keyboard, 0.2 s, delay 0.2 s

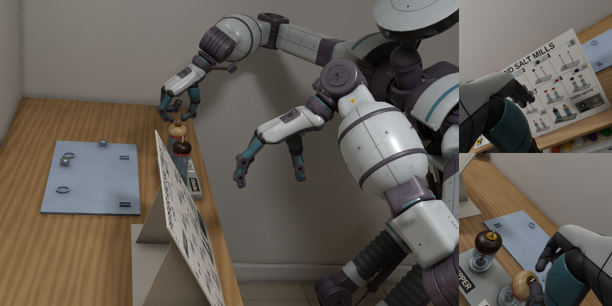R -70 645 1584, -1 100 0, -87 0 -50, 9, tips 24 37 133, 26 79 135, 9 54 92. L 164 557 1125, 0 100 0, 95 0 31, 119, tips 22 14 152, 30 -130 154, 6 -130 154. Base. Camera 809, 6 42 91, 99 -13 0

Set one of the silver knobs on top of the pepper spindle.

R> a13 r13 s5 middle 0 0 1
